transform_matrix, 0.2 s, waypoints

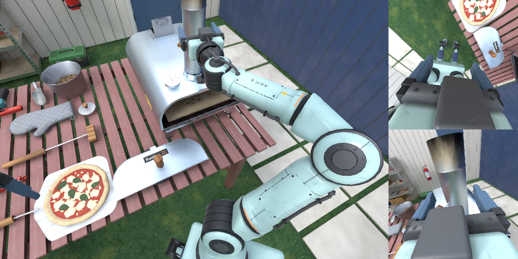R 164 -636 483, 52 -85 -3, -85 -52 0, 94. L 296 -20 442, 0 0 -100, 0 -100 0, 94. Camera -20 -68 791, 19 -55 -82, -95 -32 0
right matrix: 0.015 -0.853 0.521 0.164 -0.023 -0.521 -0.853 -0.636 1.000 0.001 -0.027 0.483; gripper: 0.094
left matrix: 1.000 0.000 0.001 0.296 0.000 -1.000 0.000 -0.020 0.001 0.000 -1.000 0.442; gripper: 0.094

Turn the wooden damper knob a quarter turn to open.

right matrix: 0.009 -0.946 0.324 0.171 -0.017 -0.324 -0.946 -0.622 1.000 0.003 -0.019 0.483
